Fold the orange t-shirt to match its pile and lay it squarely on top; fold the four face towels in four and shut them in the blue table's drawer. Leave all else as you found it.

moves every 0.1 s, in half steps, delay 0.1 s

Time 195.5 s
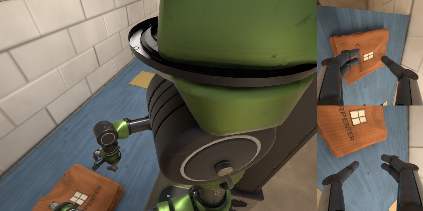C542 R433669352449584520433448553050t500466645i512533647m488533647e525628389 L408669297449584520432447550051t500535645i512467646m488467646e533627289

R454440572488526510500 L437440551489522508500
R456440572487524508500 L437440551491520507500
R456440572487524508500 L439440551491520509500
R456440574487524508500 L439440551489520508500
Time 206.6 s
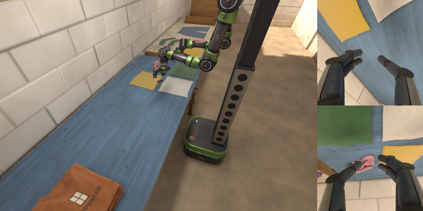C542 R543688637463592515468503405036t500473645i512526647m488526646e644629600 L497686547457589518539536415035t500527646i512474647m488474646e587628505

R514526488513454484500 L527526498466568499500
R514526486513454484500 L529524498466568499500
R514526486511454483500 L529524498468568499500
R515526484511454483500 L531524499470568499500
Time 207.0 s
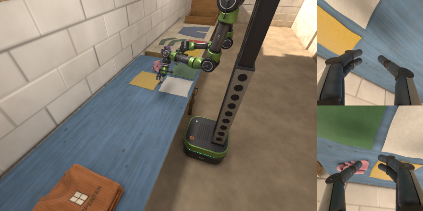C542 R545692635468594513496512401036t500473645i512526647m488526646e647629600 L502690546465592515501516401035t500527646i512474647m488474646e591629503

R515526480509456483500 L530524501472568498500
R514524478508456485500 L530526501472568498500
R512524476506456485500 L530526503474570498500
R512526476506454485500 L534526503476570496500
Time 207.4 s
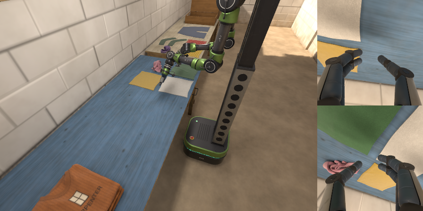C542 R548696631475596510524517404036t500473645i512526647m488526646e650628600 L507694546472595511461499408035t500527646i512474647m488474646e595629500

R512526474506456485500 L536526506478570497500
R513524472504456486500 L537526510481568495500
R511524469502456486500 L539526512481568495500
R511524467502456486500 L540528514481568493500
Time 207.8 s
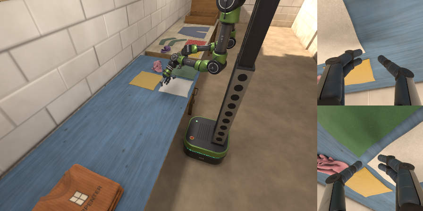C542 R550700627482598508550516415036t500473645i512526647m488526646e652628600 L513698548479597509427490433035t500527646i512474647m488474646e600629496

R512524465502458486500 L542528517483570493500
R512524463500458488500 L544528519485570492500
R510522461500458488500 L546526519487570492500
R510522459498458488500 L545526521487570490500
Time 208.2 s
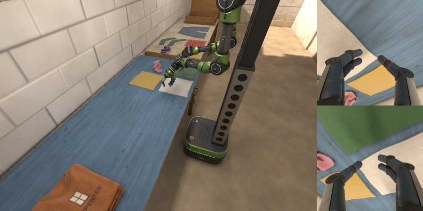C542 R552704621488599505571512431036t500473645i512526647m488526646e654628600 L521703551487599505405489470035t500527646i512474647m488474646e603629492

R509522457498460488500 L547528522489570490500
R507524455496460487500 L547528526490568488500
R507524453496460487500 L549528526492568487500
R507522455496462489500 L547526526494564487500
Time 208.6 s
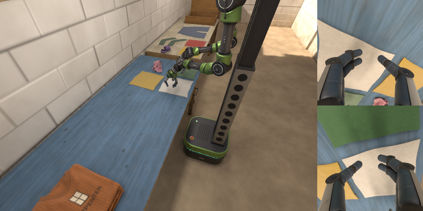C542 R553708613495600502587505450036t500473645i512526647m488526646e653628601 L529708555494600502401494512035t500527646i512474647m488474646e605628490

R505514468497474491500 L534518517495546491500
L517510509499524496500
hold
R502502498
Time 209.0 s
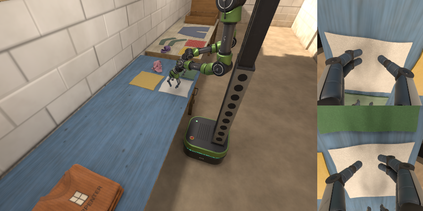C542 R554710608500600500593500463036t500473645i512526647m488526646e652628601 L534710558500600500407500537035t500527646i512474647m488474646e605628490

hold
R502504500 L502504498
R502518500 L502516498
R502534500 L502532498
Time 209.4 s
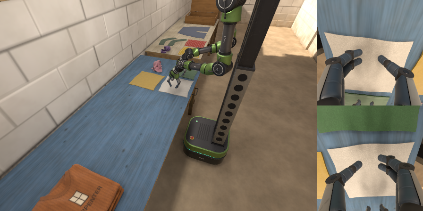C542 R554710608500600500593500463036t500473645i512526647m488526646e652628601 L534710557500600500407500537035t500527646i512474647m488474646e605628490

R502544500 L500544498
R502548502 L498548498
R500548502 L500548498
R502546502 L500546498
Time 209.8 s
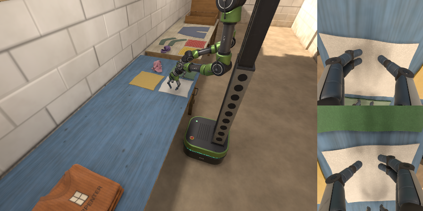C542 R554717608500600500593500463036t500473645i512526647m488526646e650629601 L534718557500600500407500537035t500527646i512474647m488474646e603629492

R502538500 L500538498
R502528500 L500530498
R500522498 L502522498
R500518500 L502518500
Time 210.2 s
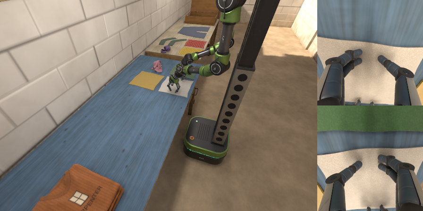C542 R554723608500600500593500463036t500473645i512526647m488526646e647629601 L534724557500600500407500537035t500527646i512474647m488474646e602629493

R502514498 L500512500
hold
hold
R500506500
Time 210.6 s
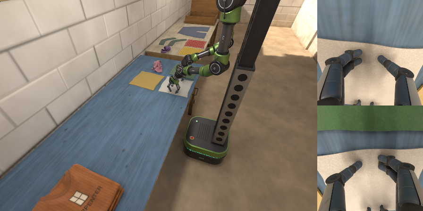C542 R554725608500600500593500463036t500473645i512526646m488526646e647629601 L534725557500600500407500537035t500526646i512474646m488474646e601629494

Lt500501499
Rt500504500i500496500m500497500 Lt500496499i500504500m500504500
Rt500505500i500495500m500496500 Lt500495500
Lt500496500i500504500m500504500
Rt500505500i500495500m500496500 Lt500496500i500504500m500504500
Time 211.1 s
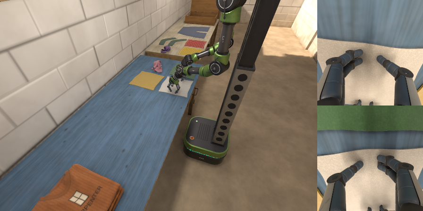C542 R554725608500600500593500463029t500477645i512523646m488523646e647629601 L534725557500600500407500537029t500523645i512476646m488477646e601629494

Rt500505500i500495500m500496500 Lt500496500i500504500m500504500
Rt500505500 Li500504500m500504500
Rt500505500i500495500m500496500 Lt500496500i500504500m500504500
Rt500505500i500495500 Lt500496500m500504500
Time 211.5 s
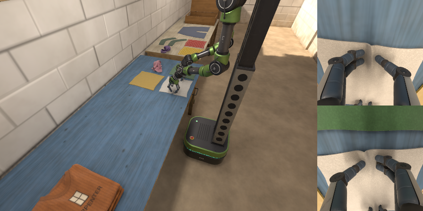C542 R554725608500600500593500463020t500482645i512519646m488520646e647629601 L534725557500600500407500537022t500519645i512480646m488480646e601629494

Rt500505500i500495500m500496501 Lt500496501i500504501m500504501
Rt500505500i500495500 Lt500496501m500504501
Rt500505500i500495500m500496500 Lt500495500i500504500m500504500
Rt500505500i500495500m500495500 Lt500494500i500505500m500505500
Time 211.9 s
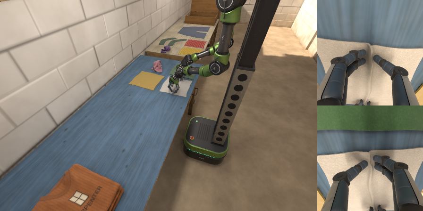C542 R554725608500600500593500463011t500487646i512514647m488516647e647629601 L534725557500600500407500537013t500514646i512484647m488484647e601629494

R502506500t500505500i500495500m500495500 Lt500494500i500505500m500505500
Rt500506500i500495500m500495500 Lt500495500i500505500m500505500
Rt500506500i500494500m500495500 Lt500494500i500505500m500505500
Rt500502499i500494499m500494499 Lt500494500i500505500m500506500
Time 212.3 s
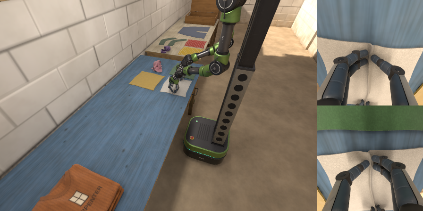C542 R554725608500600500593500463004t500490647i512511648m488512647e647629601 L534725557500600500407500537004t500510646i512488647m488488647e601629494

Ri500497499m500494500 L502508498t500499499i500506500m500506499
Rm500494500 Li500506500m500502499
Rm500493499 Li500507499
Rt500503499i500497499m500497499 Li500507499
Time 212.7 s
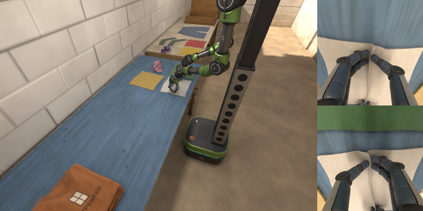C542 R554725608500600500593500463003t500489646i512510647m488508648e647629601 L534725557500600500407500537003t500511646i512492648m488489647e602629494

Rt500507497i500494498m500495497 Lt500494498i500504498m500505499
Rt500511495i500491496m500492496 Lt500490496i500507496m500508497
Rt500513494i500490496m500490496 Lt500487494i500509495m500510496
Li500509496
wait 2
R500492502 L500492498
R500476502500502500500 L498476500500502500500
R500464502 L496464499
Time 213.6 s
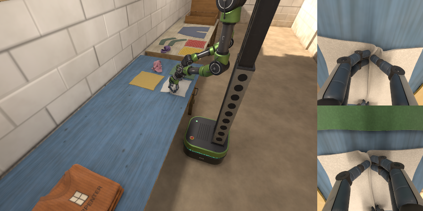C542 R554724608500600500593500463000t500492645i512509647m488507647e647629601 L534724557500600500407500537000t500509645i512493647m488492646e602629493

R500458500 L496458501
R498456500500502500500 L498458500500502500500
R498456502 L498458502
R493456505 L491456503
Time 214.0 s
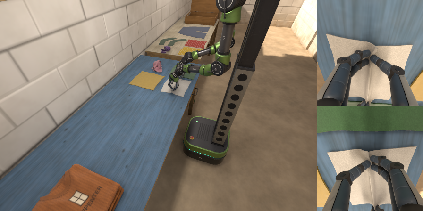C542 R554717608500600500593500462000t500492645i512508647m488507647e650628601 L534717557500600500407500538000t500509645i512493647m488492646e604629491

R489456506502500502500 L485456506500500502500
R483454507501500504500 L483454505501500504500
R483454507503500505500 L483454507
R483454507503500505500 L483454507501500504500
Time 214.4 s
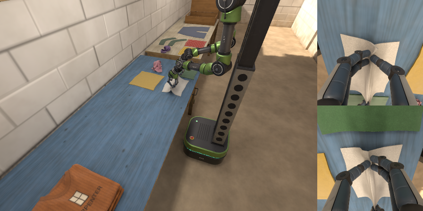C542 R552708609498600500592502462000t500492645i512508647m488507647e651628601 L531708558498600501408498538000t500509645i512493647m488492646e605629491

R485454508503500505500 L481454507501500504500
R483456507501500504500 L481454507501500504500
R483454507501500504500 L481454507501500504500
R483454507501500504500 L481454507501500504500
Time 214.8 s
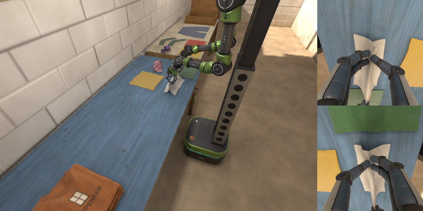C542 R549700611496600502592505462000t500492645i512508647m488507647e652628601 L528700560496600502408496538000t500509645i512493647m488492646e605629491

R485454508501500504500 L481454507501500506500
R485454508501500504500 L483456507503500507500
R485456508501500504500 L483458507
R489470504 L487470504
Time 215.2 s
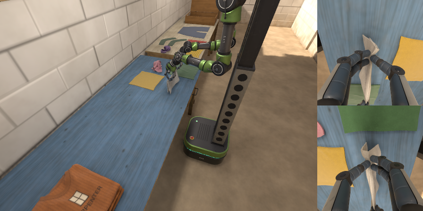C542 R545692612493600502592507462000t500492645i512508647m488507647e651628600 L524692561493600503408492538000t500509645i512493647m488492646e604629491

R494486501502500502500
hold
hold
L502502500
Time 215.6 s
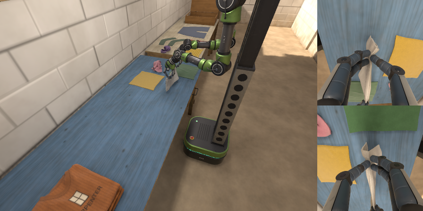C542 R544689612492600503592509462000t500492645i512508647m488507647e651628600 L523689562492600503408492538000t500509645i512493647m488492646e604629492

hold
hold
R502502500
hold
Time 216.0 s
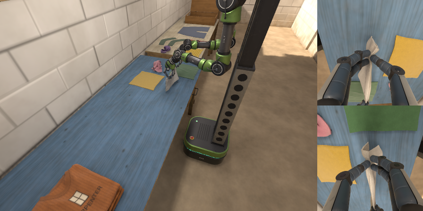C542 R544689612492600503592509462000t500492645i512508647m488507647e651628600 L523689562492600503408492538000t500509645i512493647m488492646e604629492

R502502500
hold
hold
hold
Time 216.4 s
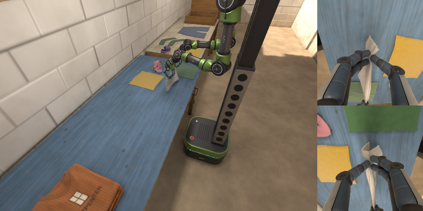C542 R544689613492600503592509462000t500492645i512508647m488507647e651628600 L523689562492600503408492538000t500509645i512493647m488492646e604629492

hold
hold
hold
hold
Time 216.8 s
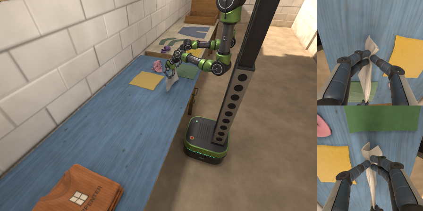C542 R544689613492600503592509462000t500492645i512508647m488507647e651628600 L523689562492600503408492538000t500509645i512493647m488492646e604629492

hold
hold
hold
hold
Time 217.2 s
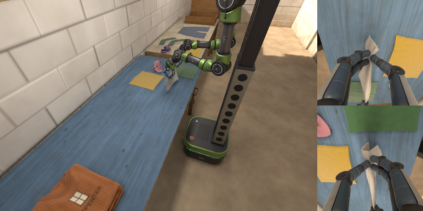C542 R544689613492600503592509462000t500492645i512508647m488507647e651628600 L523689562492600503408492538000t500509645i512493647m488492646e604629492

hold
hold
hold
hold
hold
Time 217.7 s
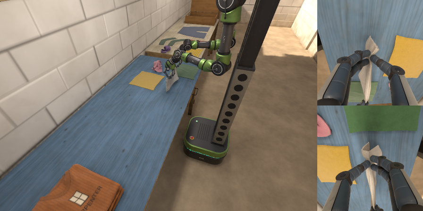C542 R544689613492600503592509462000t500492645i512508647m488507647e651628600 L523689562492600503408492538000t500509645i512493647m488492646e604629492

R487506506 L487506504502500502500
R474512512501500504500 L474510510501500504500
R463516516 L463514514501500506500
R463516516503500507500 L461516516501500506500
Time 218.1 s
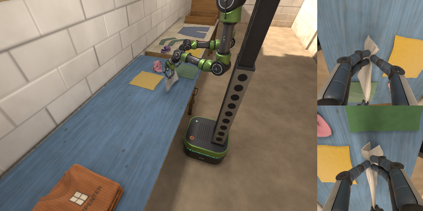C542 R542690614491599503592510462000t500492645i512508647m488507647e648629600 L520690563491599504408490538000t500509645i512493647m488492646e602629494

R463514516 L461516514503500507500
R467516515503500507500 L466516513
R489518506503500507500 L488518502503500507500
R513520496504500511500 L511520494505500509500
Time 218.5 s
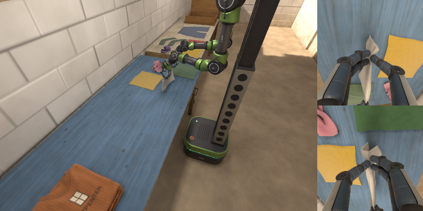C542 R535692616487599505592513462000t500492645i512508647m488507647e643629601 L514692565488599505408487538000t500509645i512493647m488492646e599629497

R532522487504500511500 L533524485504500511500
R539522484506500511500 L539522484504500513500
R541524484504500511500 L539524484504500513500
R539524486504500511500 L537524484504500511500
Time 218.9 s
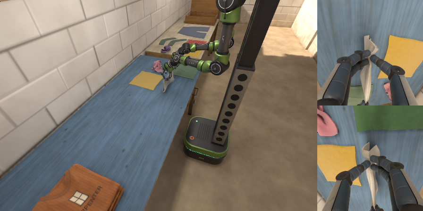C542 R539696615482598508591520463000t500492645i512508647m488507647e651628601 L518696564481598507409480537000t500509645i512493646m488492646e604629491

R537526486504500511500 L537524484504500511500
R537524486504500511500 L537524484504500511500
R537524486504500511500 L537524484504500511500
R539524486504500511500 L537524486506500511500
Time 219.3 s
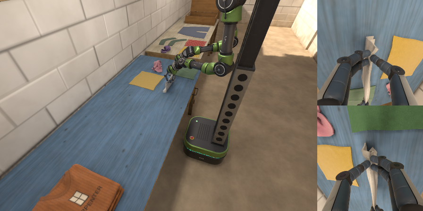C542 R546700612475596510589527463000t500492645i512508647m488507647e659627601 L524700561475596510411473537000t500509645i512493646m488492646e608628485

R537524486504500511500 L537524484504500511500
R537524486504500511500 L535524485504502511500
R537524486504500511500 L535524483504500511500
R535524485504500511500 L535524485504500511500
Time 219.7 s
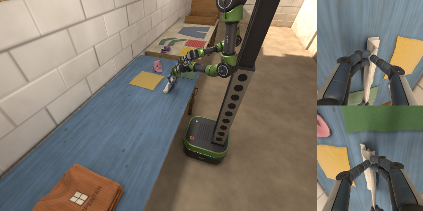C542 R552703610469594512587533464000t500492645i512508647m488507647e665625603 L530704559469594513413466536000t500509645i512493646m488492646e611626480

R537524486504500511500 L537524484504500511500
R537524486504500511500 L537524486504500511500
R539528486504502511500 L537526484504500511500
R537530486504502511500 L537528484504500511500
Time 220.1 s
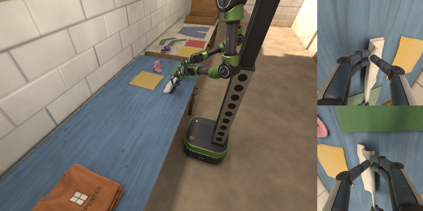C542 R558707607463592515585540465000t500492645i512508647m488507647e669624607 L536707556463592515415460535000t500509645i512493646m488492646e611625474

R537530486504500511500 L537530484504500511500
R537530484504500511500 L537532482505500509500
R539532484504500511500 L537532484505500509500
R537532484504500511500 L537532484504500511500
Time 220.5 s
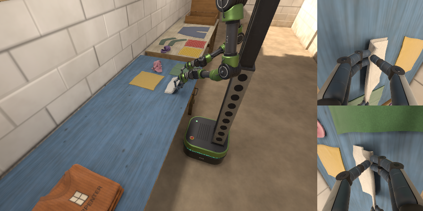C542 R564712604457589517582546466000t500492645i512508647m488507647e670623612 L543712553457589518418454534000t500509645i512493646m488492646e608624470

R539532486504500511500 L539532484504500511500
R537530486504500511500 L537532484504500511500
R537530486505500509500 L535530485505500509500
R534528487503500507500 L535528485503500507500
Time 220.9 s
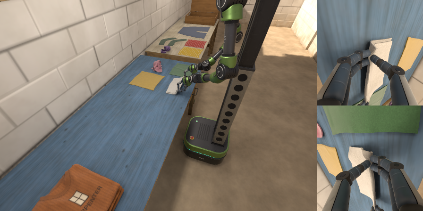C542 R570717602451585520579552467000t500492645i512508647m488507647e667623619 L549717551451585520421448533000t500509645i512493646m488493646e603624469

R534528487503500505500 L535526485501500506500
R532526487501500504500 L533526485501500504500
R524520490 L522518489
hold
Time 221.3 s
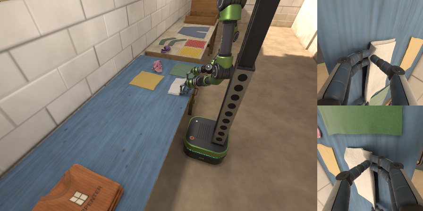C542 R576721599448583521577556468000t500492645i512508647m488507647e662624623 L555721548448583521423444532000t500509645i512493646m488493646e597625470

L502504498
hold
hold
R502500500t500508496i500494497m500494497 Lt500491496i500506497m500505498
Rt500497499i500504499m500504499 L502500498t500502499i500496499m500495500
